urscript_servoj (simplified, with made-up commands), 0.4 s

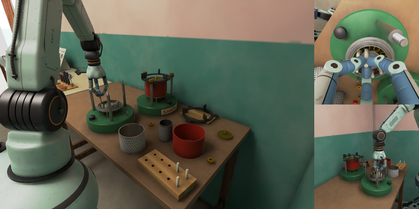R joints -27 11 116 -6 45 34, 355 186 175, 0 0 -100, 100 -4 0, 3, tips 0 -10 146, 8 4 146, -9 5 146. Torso joints 239. Base. Camera -246 -485 506, 79 44 -43, 48 -88 -2
servoj([-0.4753, 0.1883, 2.0188, -0.1089, 0.7921, 0.5904])
rq_move(249)
set_thumb([0.000, -0.010, 0.146])
set_index([0.008, 0.004, 0.146])
set_middle([-0.009, 0.005, 0.146])
set_torso([0.239])
set_base([0.000, 0.000, 0.0000])

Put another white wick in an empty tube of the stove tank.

servoj([-0.4721, 0.2222, 2.0307, -0.1134, 0.7466, 0.5938])
rq_move(253)
set_thumb([0.000, 0.003, 0.138])
set_index([-0.010, -0.006, 0.134])
set_middle([0.008, -0.006, 0.134])
